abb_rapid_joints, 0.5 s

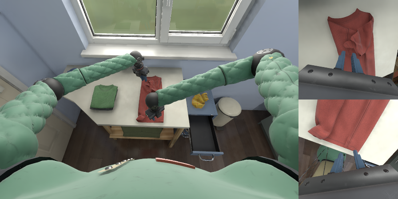R joints 72 29 -117 119 56 -75 64, 488 -44 859, 1 -10 -99, 59 -80 9, 32. L joints 54 28 -75 84 69 -73 22, 800 37 872, -3 -25 -97, -48 -84 23, 20. Torso joints 892. Base. Head 0 57. Camera 136 0 1637, 53 0 -85, 0 -100 0
T_ROB_R: MoveAbsJ [71.6,29.3,-117.2,119.1,56.2,-74.5,64.1], vmax, fine, tool0;
T_ROB_R: g_MoveTo 31.7;
T_ROB_L: MoveAbsJ [54.1,28.0,-75.4,83.5,69.3,-72.8,22.0], vmax, fine, tool0;
T_ROB_L: g_MoveTo 19.6;
Set_torso [892.2];
Set_base [0.0,0.0,0.0];
Set_head [-0.1,57.3];

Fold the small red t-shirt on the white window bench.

T_ROB_R: MoveAbsJ [74.4,30.7,-121.4,119.6,55.3,-67.1,42.7], vmax, fine, tool0;
T_ROB_R: g_MoveTo 34.7;
T_ROB_L: MoveAbsJ [58.3,22.4,-82.2,79.5,65.0,-77.1,8.1], vmax, fine, tool0;
Set_head [0.0,57.3];
